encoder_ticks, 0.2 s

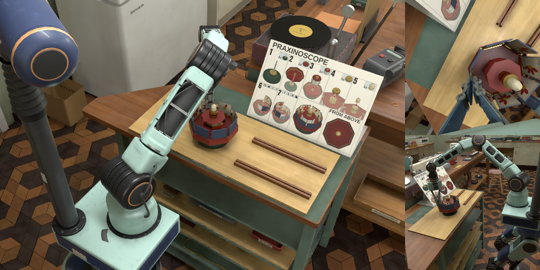R joints 18 48 45 83 -36 64 -101, 591 102 914, 0 0 -100, -71 -71 0, 2. Torso joints 327. Base. Camera -506 -549 1996, 61 38 -70, 53 -85 0
2248,2598,2561,2989,1637,2776,898,2,327,0,0,2048

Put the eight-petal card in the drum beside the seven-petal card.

2248,2598,2561,2989,1637,2776,898,12,327,0,0,2048
